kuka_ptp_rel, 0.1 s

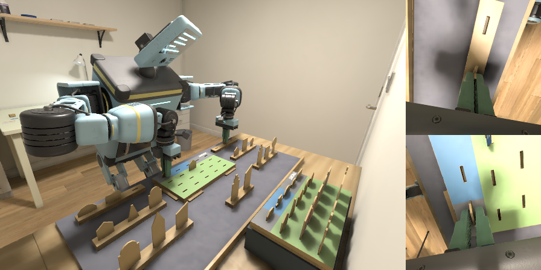R joints 125 34 -97 128 90 -84 4, 371 -106 44, 0 0 -100, 100 1 0, 9. L joints 124 76 -96 139 88 -87 -27, 349 308 47, 0 0 -100, -100 -1 0, 2. Torso joints 355. Base. Camera 885 -500 444, -61 71 -36, 75 66 3

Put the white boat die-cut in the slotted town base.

R: GRIP(13.8)
L: PTP_REL {A1 1.11, A2 -0.77, A3 1.29, A4 -0.03, A5 2.00, A6 -1.29, A7 0.75}
L: GRIP(0.0)
